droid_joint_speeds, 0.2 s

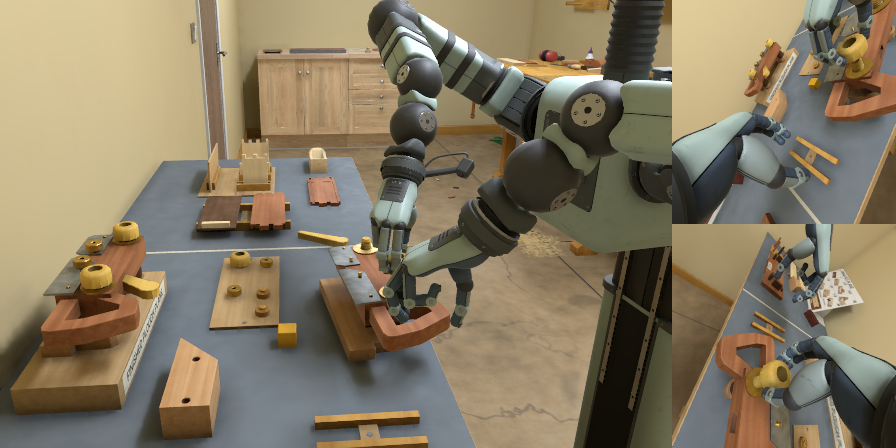R joints 124 22 69 122 42 6 -40, 411 34 998, 0 0 -100, 60 80 0, 32, tips 13 17 104, 20 63 105, 5 62 105, -9 36 46. L joints 141 65 53 131 54 -1 -53, 435 216 1019, -1 -1 -100, -87 49 0, 46, tips 13 -10 105, 20 -69 106, 5 -68 105, -9 -34 55. Torso joints 725. Base. Camera 675 746 1357, -22 -90 -37, -97 24 0

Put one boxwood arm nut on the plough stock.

[-0.04, -0.01, -0.03, -0.01, -0.03, 0.05, -0.03, 0.78, 0.000, 0.000, 0.000, 0.000, 0.000, 0.000, 0.000, 0.000, 0.000, 0.000, 0.000, 0.000, 0.00, 0.00, 0.00, 0.00, 0.00, 0.00, 0.00, 0.42, 0.000, 0.000, 0.000, 0.000, 0.000, 0.000, 0.000, 0.000, 0.000, 0.000, 0.000, 0.000, 0.000, 0.000, 0.000, 0.00]
